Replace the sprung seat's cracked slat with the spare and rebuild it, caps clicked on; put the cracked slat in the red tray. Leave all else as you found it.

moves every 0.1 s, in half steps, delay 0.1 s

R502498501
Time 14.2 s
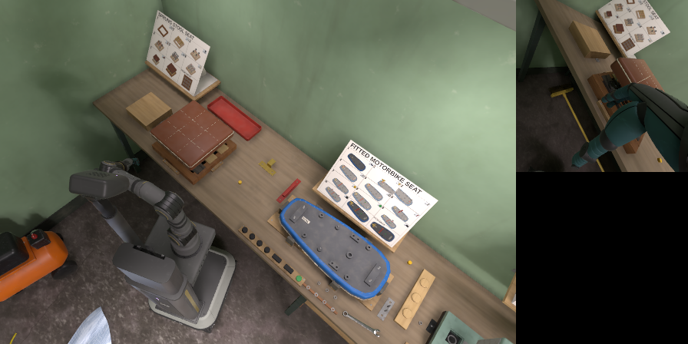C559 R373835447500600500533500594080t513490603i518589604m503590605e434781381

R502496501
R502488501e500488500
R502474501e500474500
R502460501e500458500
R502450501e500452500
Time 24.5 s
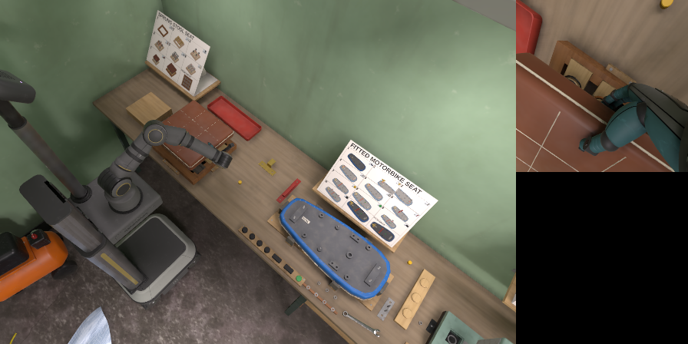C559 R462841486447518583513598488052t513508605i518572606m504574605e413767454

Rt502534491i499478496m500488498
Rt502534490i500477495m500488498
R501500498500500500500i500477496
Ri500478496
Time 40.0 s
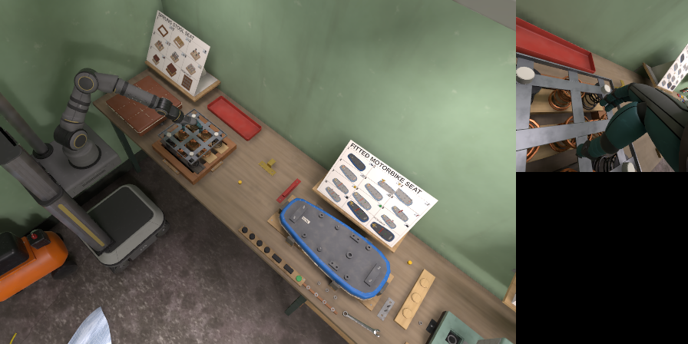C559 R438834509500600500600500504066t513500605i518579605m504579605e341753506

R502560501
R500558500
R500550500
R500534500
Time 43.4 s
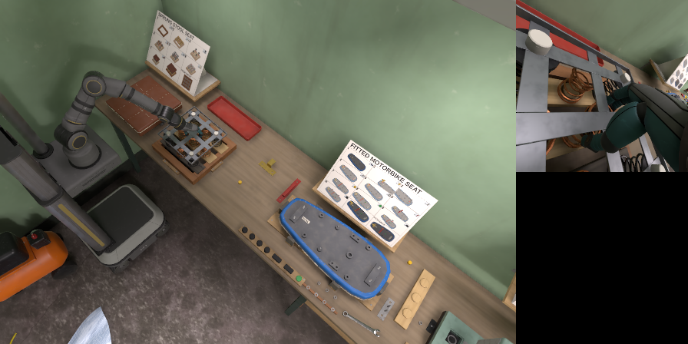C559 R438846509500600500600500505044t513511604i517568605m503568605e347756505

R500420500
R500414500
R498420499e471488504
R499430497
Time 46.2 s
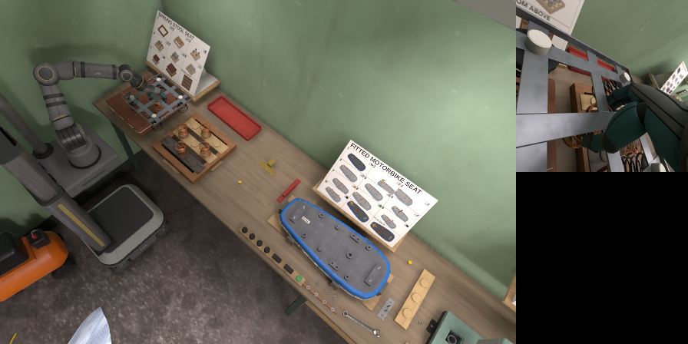C559 R390825549501600495600499504044t513511604i518568605m503568605e295758517

R423508567
R431514560e458544509
R437518556e464544509
R441524554e472540508
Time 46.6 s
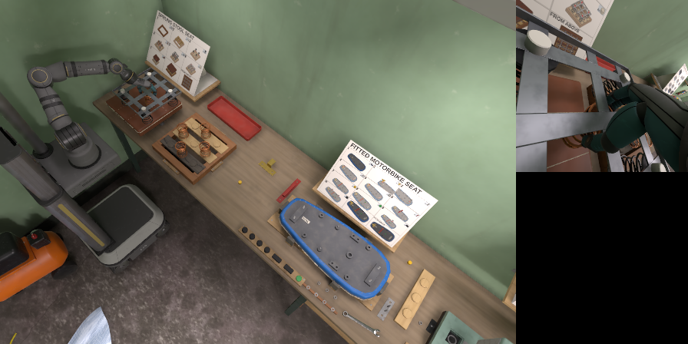C559 R376828561501600495600499504044t513511604i518568605m503568605e285766518

R444528553500500500500e479534507
R450530545e483530507
R458528537e488526507
R473524525e493520505
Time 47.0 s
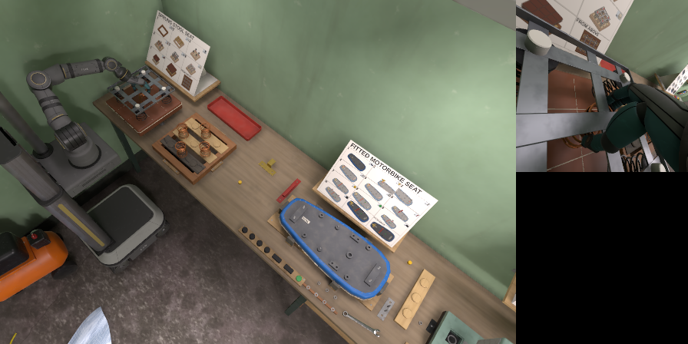C559 R366834570501600495600499503044t513511604i518568605m503568605e280773519

R487522514e497514505
R496520503e500510504
R500522500t501527494i499481497m501489498
R501514498t500509499i500493499m501496499
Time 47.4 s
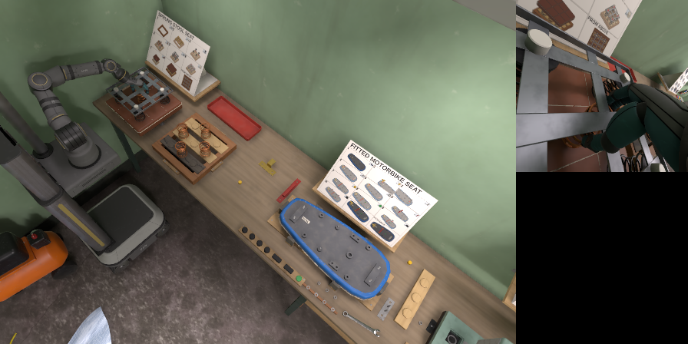C559 R363840573501600495600499503044t513511604i518568605m503568605e279776520

R501504498t500499500i500501500m500501500
Rt500499500i500501500
Rt500499500i500502500m500502500
Rt500498500i500502500m500502500
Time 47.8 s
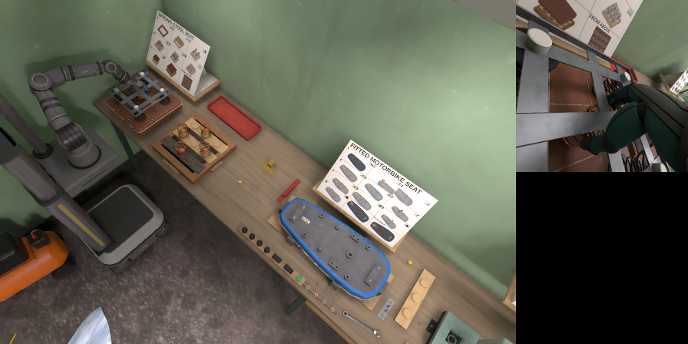C559 R363841573501600495600499503048t513509604i518570605m503570606e279777521

Rt500494500i500505500m500506500
Rt500490500i500510500m500510500
Rt500492500i500507500m500507500
Rt500496500i500503500m500502500
hold
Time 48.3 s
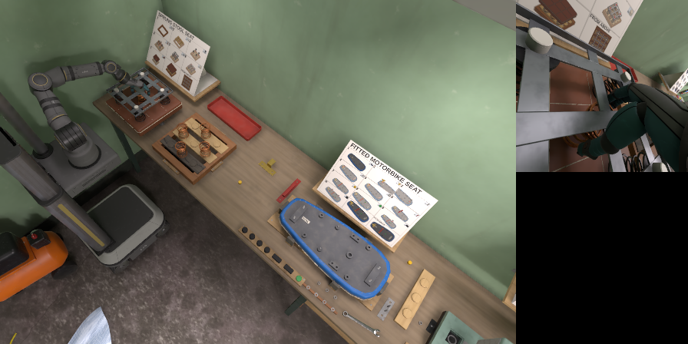C559 R363841573501600495600499503065t512501605i518579605m503579606e279777521

hold
Rt500501500
hold
R503500499
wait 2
R503480499
R504456497
R504430495
R509420491499498502500
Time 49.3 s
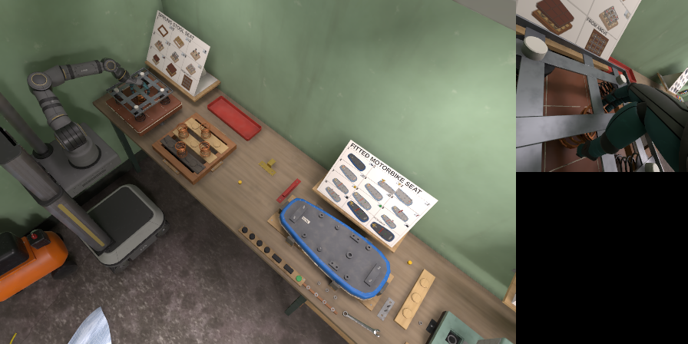C559 R363836573501600495600499503065t512501605i518579605m503578606e279776520

R531432473499492506500
R558452448498484513500
R581476428498478517500
R590488419500474518500
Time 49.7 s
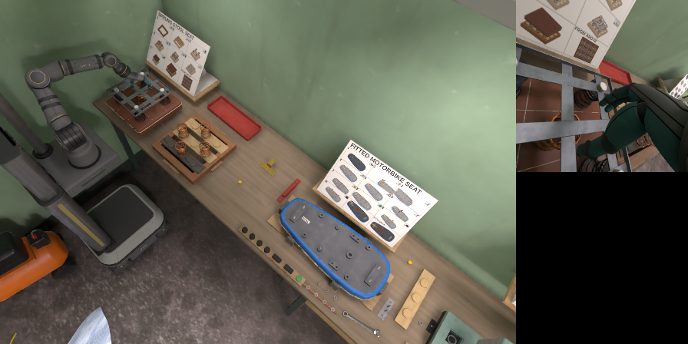C559 R369825567497600494599504510065t512501605i518579605m503578606e283767517

R594494416500474518500e590426475
R594496415500474518500e599434470
R593498414500474518500e605442466
R590500410500472518500t500499500m500501500e607452463
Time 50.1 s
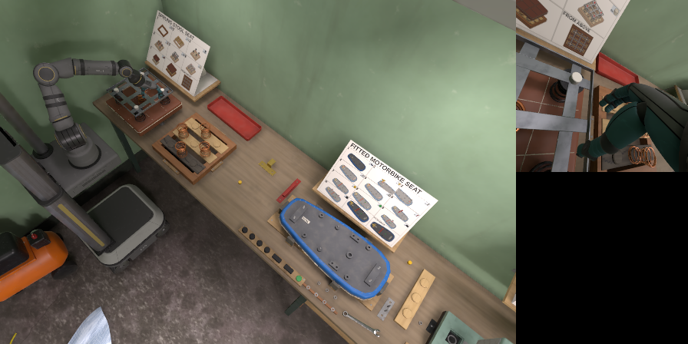C559 R385824552486599493595516526065t512501605i518579605m503578606e299753512

R583504407503472512500
R578510402505472504500
R569516398507472495500
R563520397508472488500
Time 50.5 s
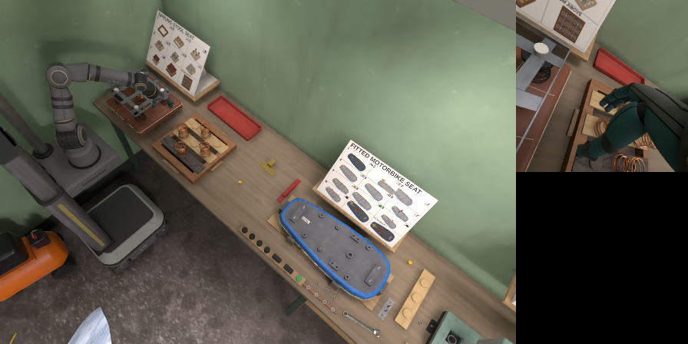C559 R400825535481598492588521542066t512500604i518579605m503579606e317745504

R559524395509472486500
R557528394509474486500
R558528393509474486500e558500462
R557528392509472486500e561510474
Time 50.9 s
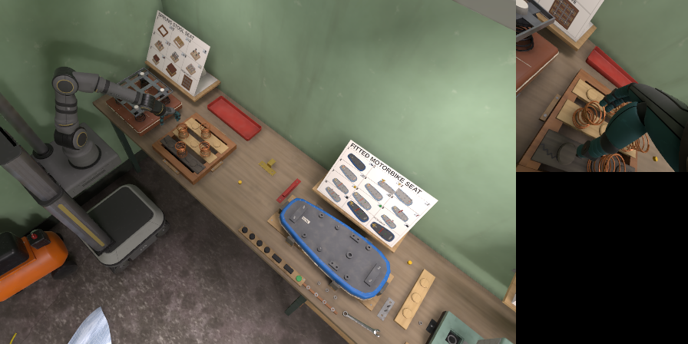C559 R411830516489599495581512558066t512500604i518579605m503579606e328741493

R555528395509472486500e563516484
R551526403507474486500
R542520422505480489500
R529514445503486493500
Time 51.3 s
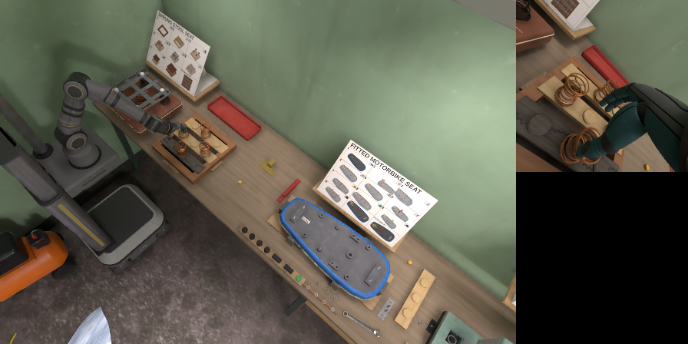C559 R421835498498600499571503571066t512500604i518579605m503579606e340744489

R517508470
hold
R503500499501500498500
hold
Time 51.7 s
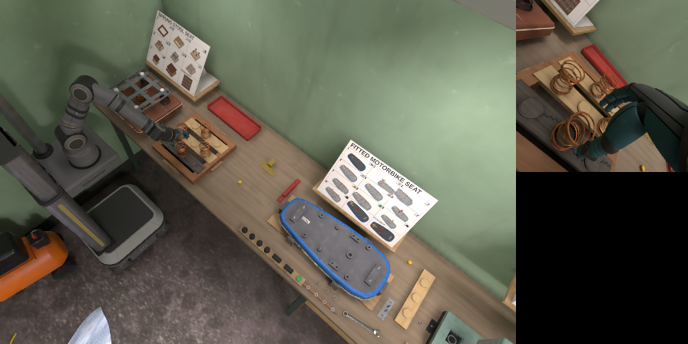C559 R424837493500600500568500574066t512500604i518579605m503579606e345746488

hold
R499516502
R499534502497500501500
R499546502
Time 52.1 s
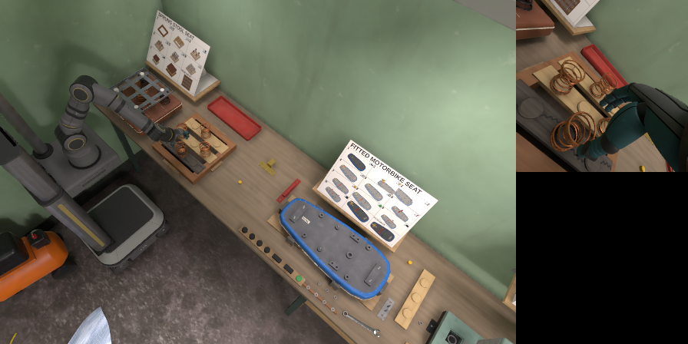C559 R424838493501600500568499574066t512500604i518579605m503579606e345746488

R501546503
R501544503
R500540500
R500526500
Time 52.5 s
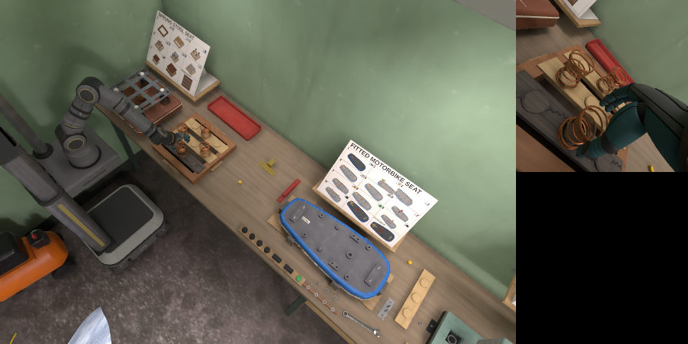C559 R424846493500600499568500574066t512500604i518579605m503579606e350749490

hold
hold
R500500500t500503500i500497500m500498500
Rt500505500i500495500m500495500
Ri500495500
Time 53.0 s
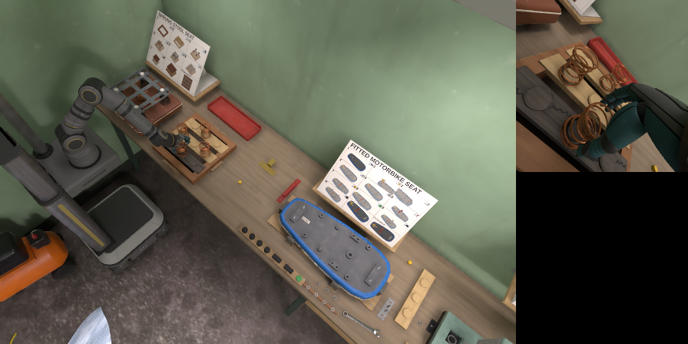C559 R423849493500600499568500574065t512500604i518578605m503579606e351750490

Rt500505500i500495500m500495500
Rt500505500i500495500m500495500
Rt500505500i500495500m500495500
Rt500504500i500495500m500495500
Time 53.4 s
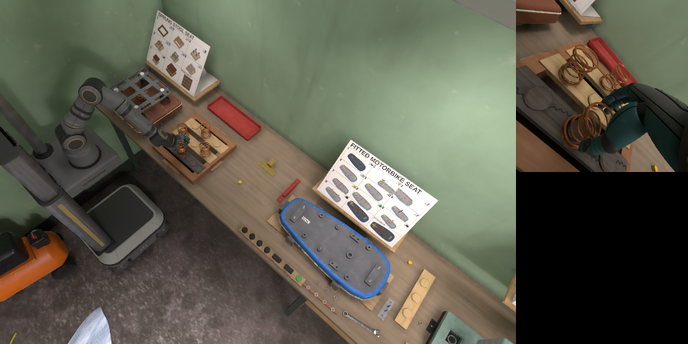C559 R423849493500600499568500574053t513506605i518571605m503572606e351750490

Rt500499500i501500500m500495500
Rt501500500i500499500m500499500
Rt500507500i500496500m500499499
Rt501515499i499492499m500497499
Rt501519498i499489499m501495499
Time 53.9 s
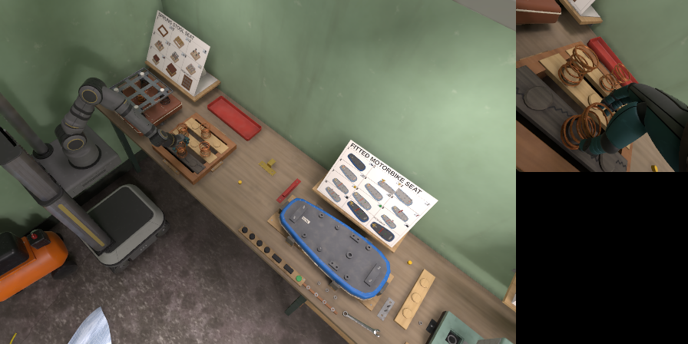C559 R423849493500600499568500574049t513507605i518569605m503569606e351750490

Rt501517498m501494499
Rt500517498i500488499m501492499
hold
hold
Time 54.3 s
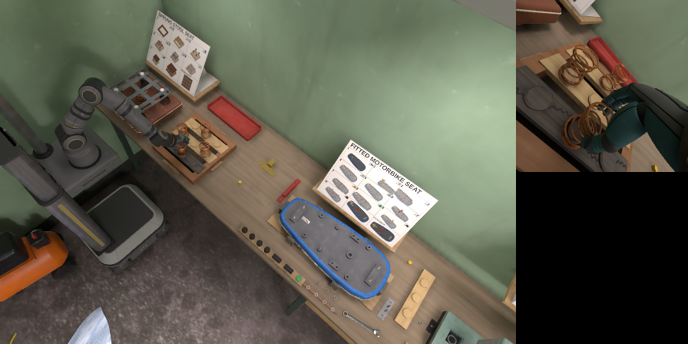C559 R423849493500600499568500574046t513510604i518568605m504568605e351751490

Rt501517498
hold
hold
R499498502
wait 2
R500500500
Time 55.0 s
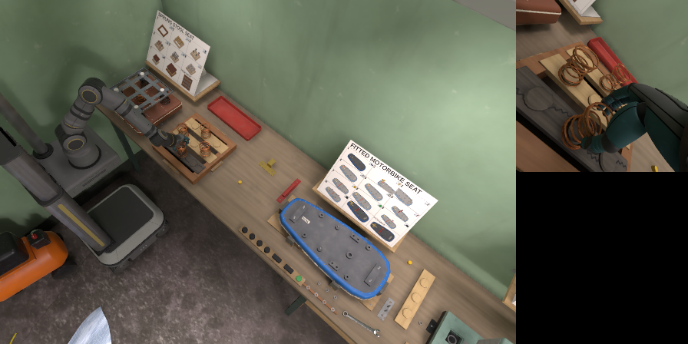C559 R423849494500600499568500574046t512509604i518568605m504568606e351750490

hold
R500496500
R500478500
R500456500
R500434500
R500422500
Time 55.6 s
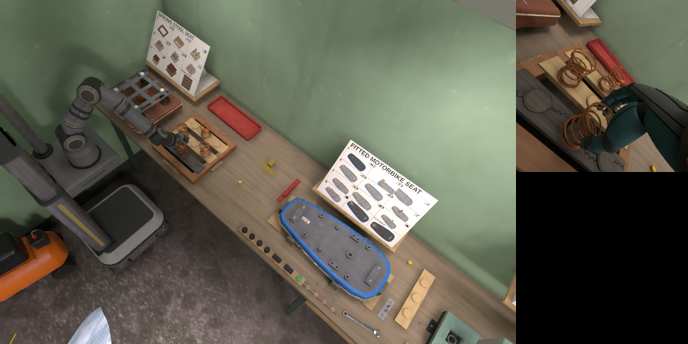C559 R423845494500600499568500574046t512509604i518568605m504568606e349749489

R501416503
R503420508
R511438537e477490507
R522462570e492504525
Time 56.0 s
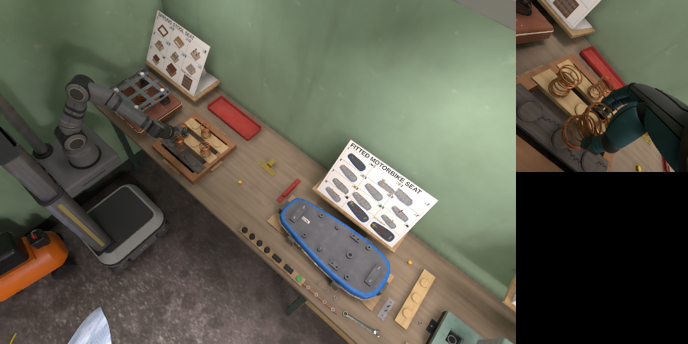C559 R423831494500600499568500574046t512509604i518568605m504568606e342744486

R531484602e507516541
R535494617e513524546
R535498621e518530551
R534500623e519536553
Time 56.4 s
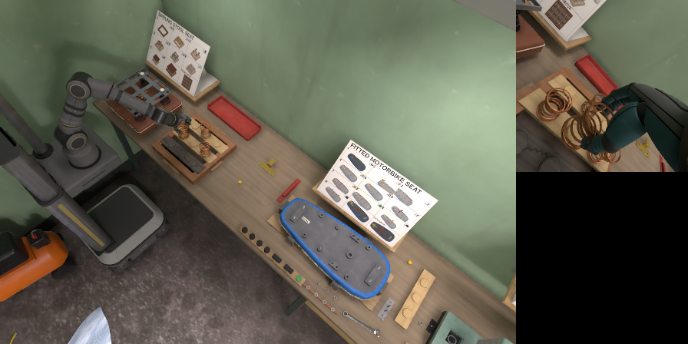C559 R428826509500600499568501574046t512509604i518568605m504568606e342746492

R535500621e520540554
R533502616t502517498m500493499e522544551
R525518590e522540542
R516538559e522536528
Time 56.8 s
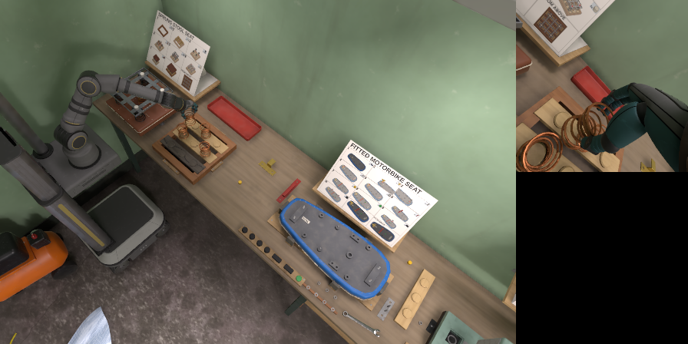C559 R434826531500600499568501574046t513509604i518568605m504568606e346753502

R509558527e521528517
R505568509e520526510
R502570501e522522506
R500568500e520522505
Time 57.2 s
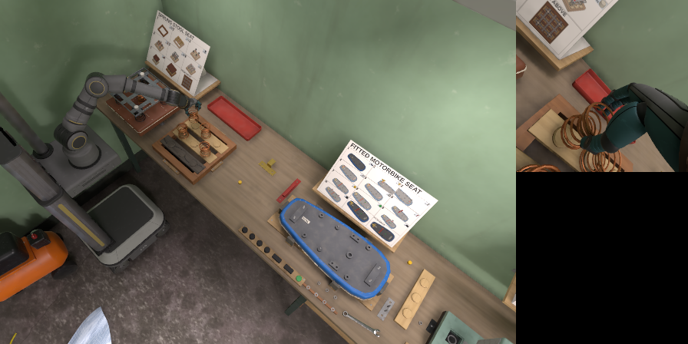C559 R436835539500600499568501574046t513509605i518568605m503568606e349759506

R501554498e518518504
R501540498e512514503
R501526498
R498522499t501513499i499492499m500495499
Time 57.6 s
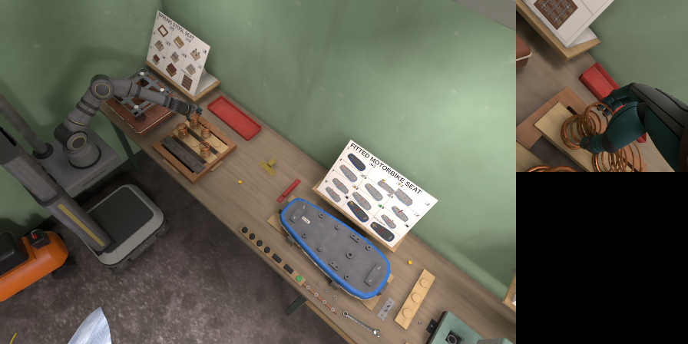C559 R436846539500600499568501574046t513509605i518568605m503568606e352762507

R500514500t500504500i500497500m500498500
Rt500499500i500501500m500501500
Rt500499500i500501500
Rt500499500i500502500m500502500
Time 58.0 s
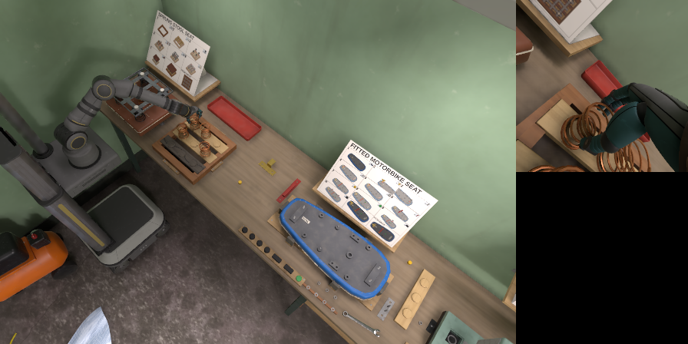C559 R436849539500600499568500574048t513508605i518569606m503568606e353763507

Rt500498500i500502500m500503500
Rt500495500i500506500m500507500
Rt500493500i500508500m500508500
Rt499495500
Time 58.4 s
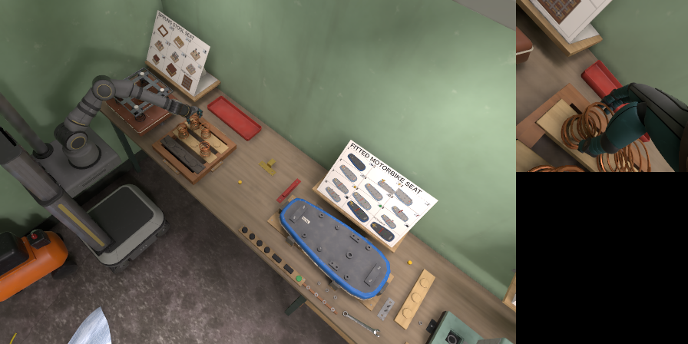C559 R436849539500600499568500574057t513504605i518573606m503574606e353763507

Ri499503500
hold
hold
R499478497
R499456493t500502500i500498500m500498500
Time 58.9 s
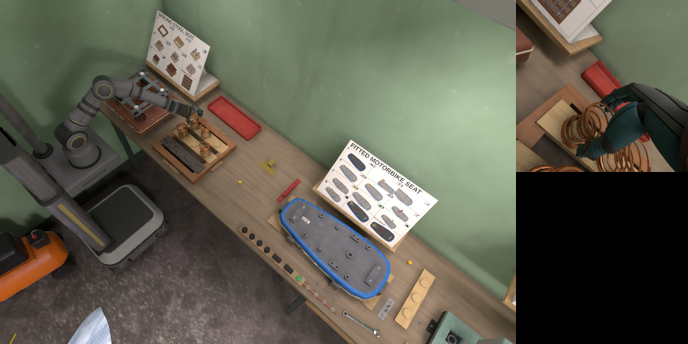C559 R436849539500600499568500574065t513500605i518578606m503578606e353763507

R492440472498500504500t500505500i500496500m500496500
R485444444495500506500
R478462412492500507500t500504500m500499499
R474482392491500509500t500501500m500499500
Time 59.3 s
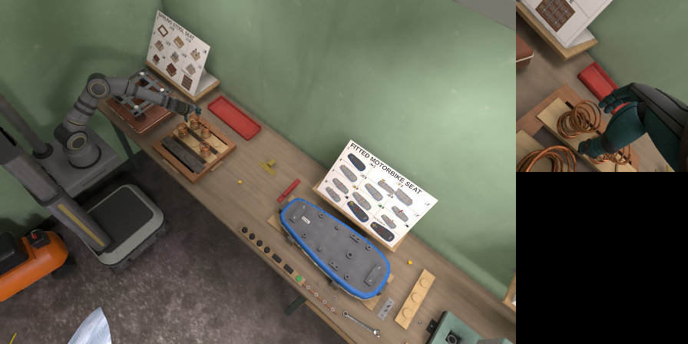C559 R435839533498600498568503574058t513504605i518575606m503575606e350758505

R470496383490500511500t500504500i500498500m500498500e491474469
R471500381489500513500t500510500i500494500m500496500e493478472
R471500381488498512500t500499500i500500499m500500499e496482471
R471504384489498510500i500502500m500501500e500484471
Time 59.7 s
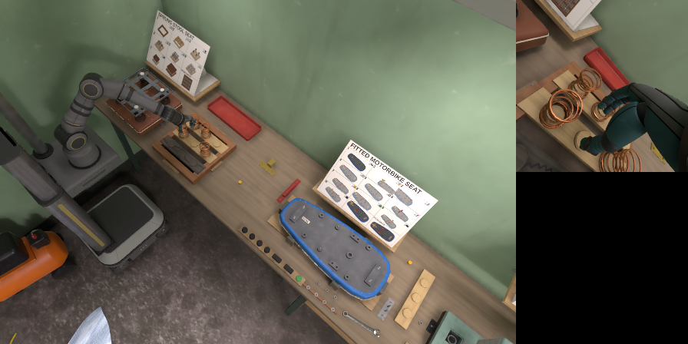C559 R429838512492599492567511573049t513510605i517571606m503572605e348753499

R476522406491500509500
R484542432494500508500t500498500
R491562464496500505500
R496574485
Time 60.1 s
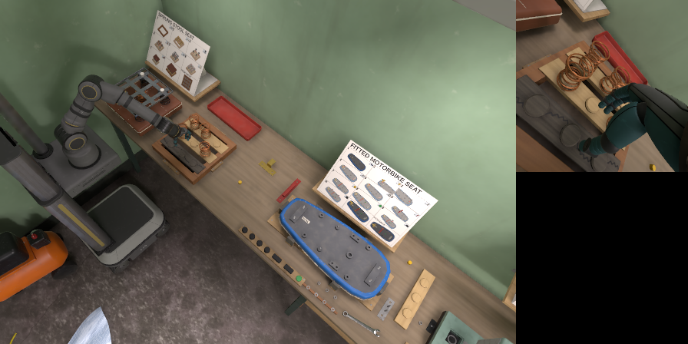C559 R425843496487598487566518573056t513505605i518574606m503574605e349751495

R499572497
R500560500
R500536500
R500516500
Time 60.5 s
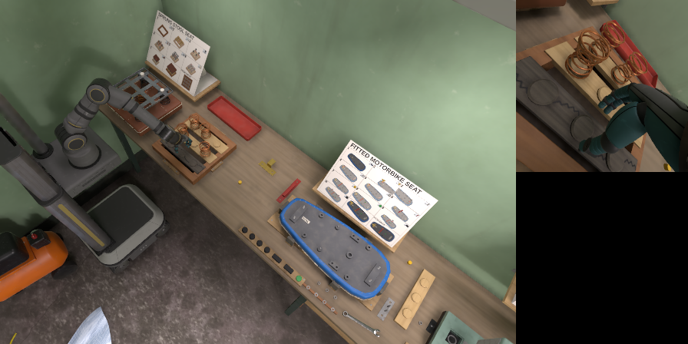C559 R425855494487598486566519573056t513505605i518574606m503574605e355756495

hold
hold
hold
R502516501
R503530504
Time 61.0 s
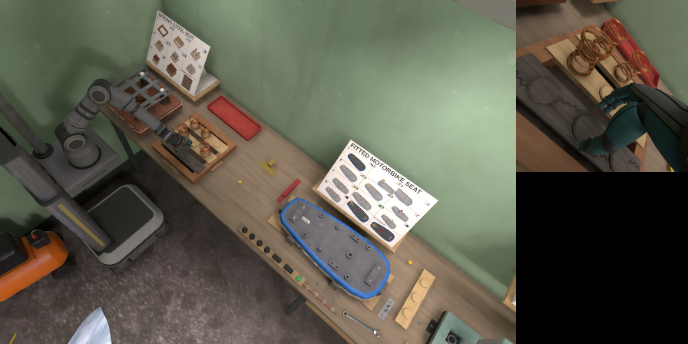C559 R425856494487598486566519573056t513505605i518574606m503574605e356757495

R503536504
R501532503
R500526500
R501522498e508514506
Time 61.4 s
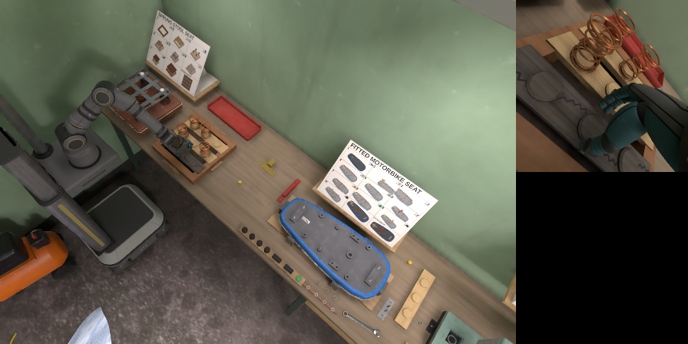C559 R425862495487598486566519573056t513505605i518574606m503574605e358759495

R500514500
hold
Rm500503500
Rt500502500i500498500m500497500
Rt500504500i500496500m500495500
Rm500495500
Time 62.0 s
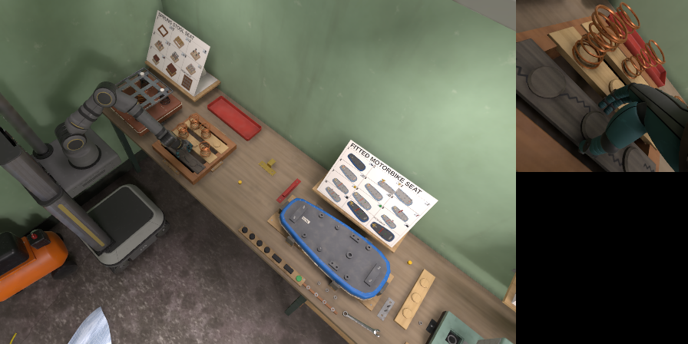C559 R425864495487598486566519573055t512505605i518574606m503571605e360761496

Ri500496500m500495500
Rt501505500i500496500m500499500
Ri500496500
Rt501500500i500495500
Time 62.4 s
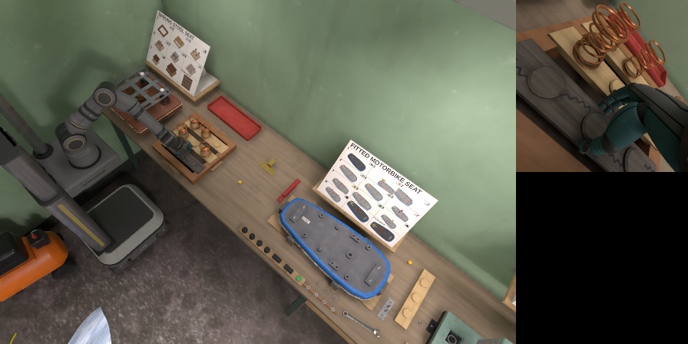C559 R425864495487598486566519573050t512505604i517569606m503567606e360761496

Rt501501500i500499500
Rt501515500i500492499m500495499
Rt502529496i500484497m500490498
Rt503538491i500478494m500487496
Rt503536491i499478494
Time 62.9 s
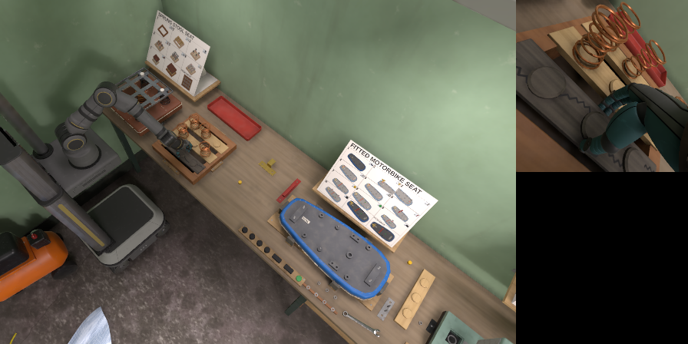C559 R425864495487598486566519573046t512507605i518566605m503566605e360761496

Rt503537490i499477494m501486496
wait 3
R500492500
R500480500
R500468500
R500460500
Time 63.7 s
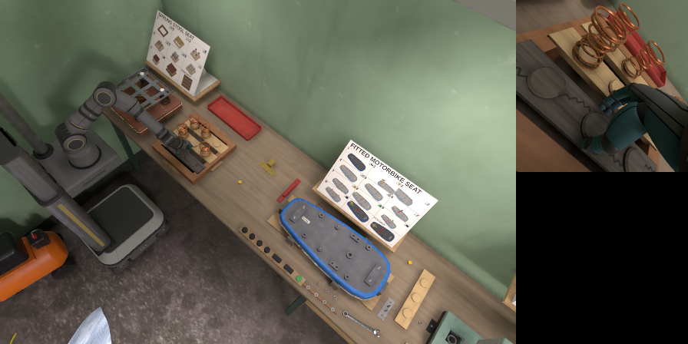C559 R425863495487598486566519573045t512507605i518565605m504566605e359761496

R502442501
R502426501
R500412500
R498410499
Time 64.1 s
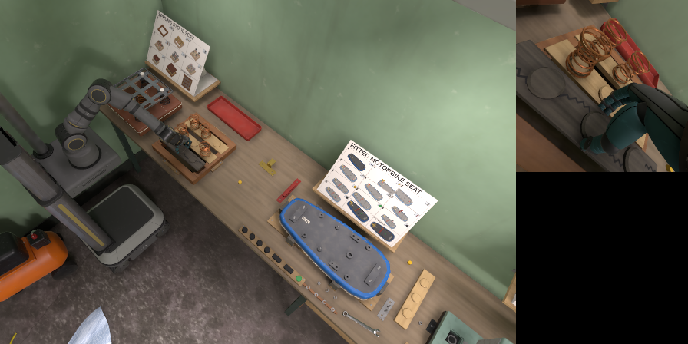C559 R425854495487598486566519573045t512507605i518565605m504566605e355756495

R500420500
R500438500
R502464501
hold
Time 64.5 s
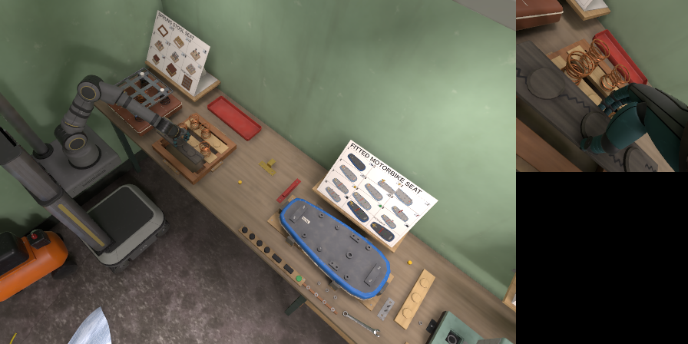C559 R425839495487598486566519573045t512507605i518565605m504566605e349750494

R500496500
R500498500
hold
hold
B503494500
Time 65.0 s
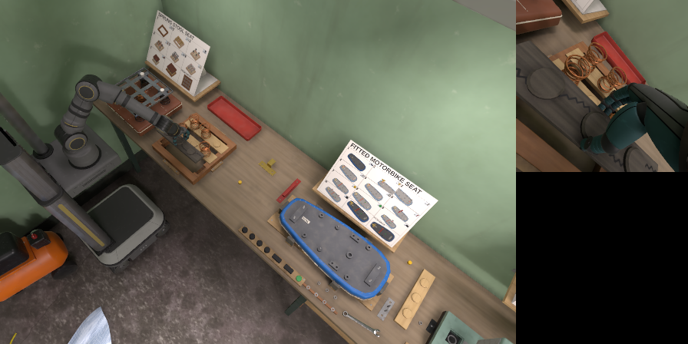C559 R425837495487598486566519573045t512507605i518565605m504566605e348750493

B509484500
B515472500
B521462500
B525453500
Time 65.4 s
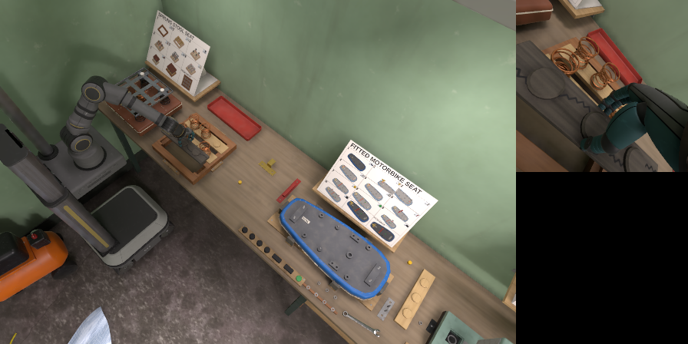C559 R434837493487598486566519573045t512507605i518565605m504566605e355750492

B528447500
B530444500
B531444500
B530445500
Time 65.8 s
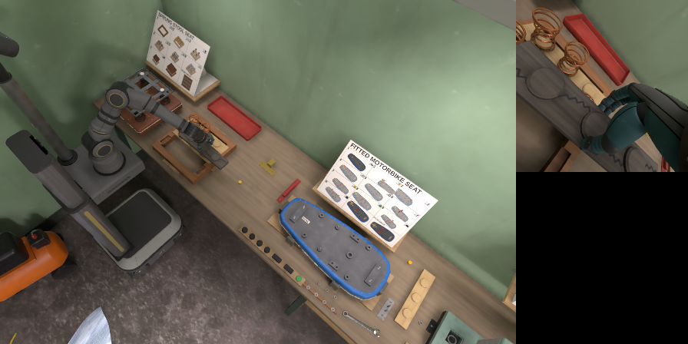C559 R458838486487598486566519573045t512507605i518565605m504566605e378750485

B527449500
B523456500
B519466500
B513477500
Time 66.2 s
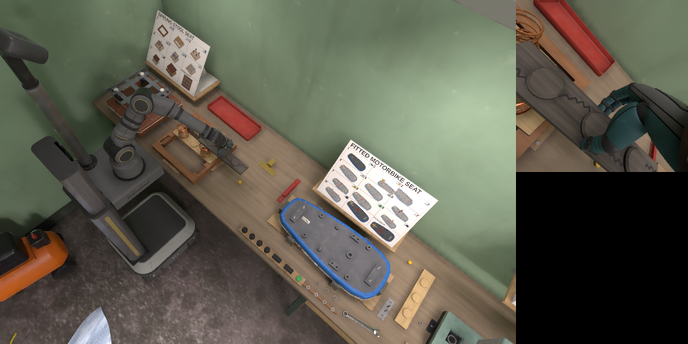C559 R481838480487598486566519573045t512507605i518565605m504566605e402750479

B506488500
hold
hold
hold
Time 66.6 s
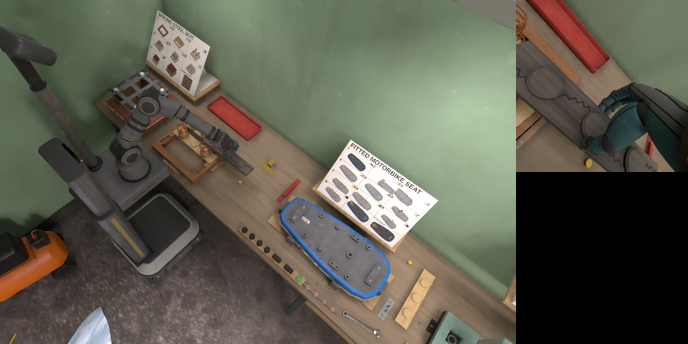C559 R486838479487598486566519573045t512507605i518565605m504566605e409750477

hold
R502498519
R501498540503500499500
R502500574504500497500
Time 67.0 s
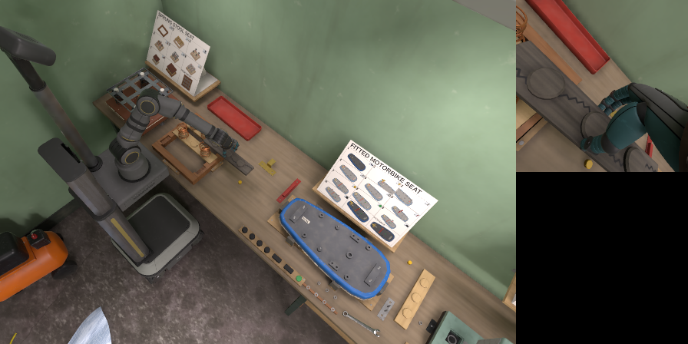C559 R486837481487598486566519573045t512507605i518565605m504566605e409750478

R503500599504502497500
R504500617504502495500
R505500624506502496500
R504498626506502496500
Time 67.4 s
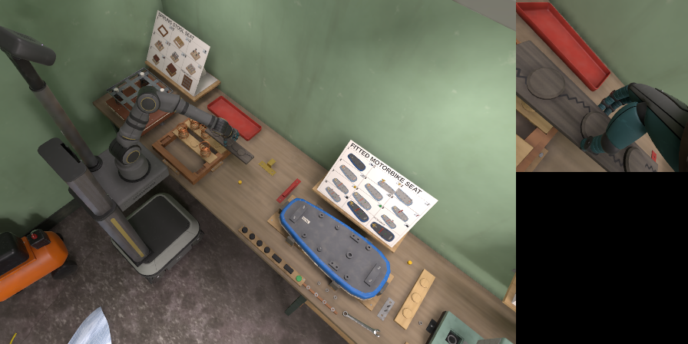C559 R486838499489599489567516573045t512507605i518565605m504566605e407751482

R503498628506502496500
R503500628506502496500e493530548
R504502626506502496500e495536551
R504506626506500496500e498542550
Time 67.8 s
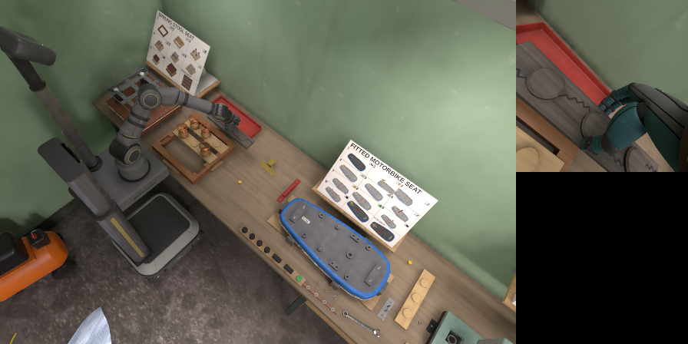C559 R487838522491599493568512572045t512507605i518565605m504566605e405755490

R504514622507500495500
R503526610
R502538597504502497500
R503552581t504537490m499487497
